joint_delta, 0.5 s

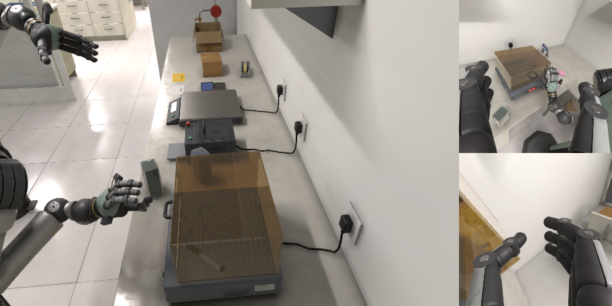R joints -32 -5 -24 138 63 39 -7, 326 -361 297, 39 -79 48, -52 23 82, 26, tips 0 -23 145, 23 21 147, 0 21 147, -23 21 147. L joints 95 56 -47 125 -47 29 -150, 408 12 567, 9 -94 -32, -98 -15 15, 126, tips 0 76 145, 23 -74 147, 0 -74 147, -23 -74 147. Torso joints 919. Camera 40 -938 878, 59 54 -60, 66 -75 -2

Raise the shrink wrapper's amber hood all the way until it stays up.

R412542462499468345417499t500500500i500500500m500500500r500500500 L500500500499500500499500
